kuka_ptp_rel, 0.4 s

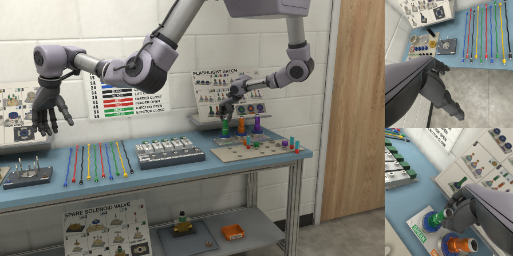R joints -12 16 88 5 -41 20, 400 -397 987, 0 2 -100, 97 -25 -1, 11, tips 15 28 124, 22 63 125, 5 45 63, -12 42 56, -28 40 51. L joints 17 27 85 27 -87 3, 491 451 1140, -37 -5 -93, -93 -7 37, 96, tips 15 12 123, 26 -105 124, 5 -106 125, -16 -106 122, -40 -102 103. Torso joints 780. Base. Camera -441 945 1402, 60 -75 -28, -79 -62 -3

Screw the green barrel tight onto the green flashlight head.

R: PTP_REL {A1 6.87, A2 -9.44, A3 -8.34, A4 -30.46, A5 -20.12, A6 50.31}
R: GRIP(0.0)
